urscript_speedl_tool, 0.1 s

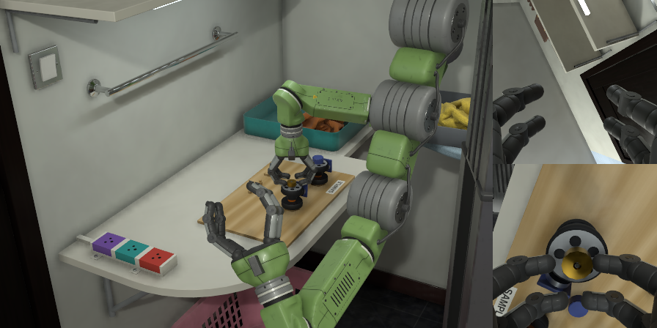R 90 859 1618, 0 100 -1, -100 0 4, 31, tips 19 -24 131, 18 23 131, -18 13 128, -18 -14 128. L -43 543 972, -36 -73 58, -89 45 1, 61, tips 19 39 147, 18 -39 147, -18 -39 147, -18 39 147. Base. Camera 1697, -2 44 90, 100 4 0

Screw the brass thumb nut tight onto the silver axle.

speedl(in_tool([0.005, 0.044, 0.004, 0.03, -0.01, -2.10]), a=5) # right
rq_move(195) # right
set_thumb([0.000, 0.000, 0.000]) # right
set_index([0.000, 0.000, 0.000]) # right
set_middle([0.000, 0.030, 0.006]) # right
set_ring([0.000, -0.029, 0.006]) # right
speedl(in_tool([0.000, 0.000, 0.000, 0.00, 0.00, 0.00]), a=5) # left
rq_move(130) # left
set_thumb([0.000, 0.000, 0.000]) # left
set_index([0.000, 0.000, 0.000]) # left
set_middle([0.000, 0.000, 0.000]) # left
set_ring([0.000, 0.000, 0.000]) # left
set_base([0.000, 0.000, 0.00])
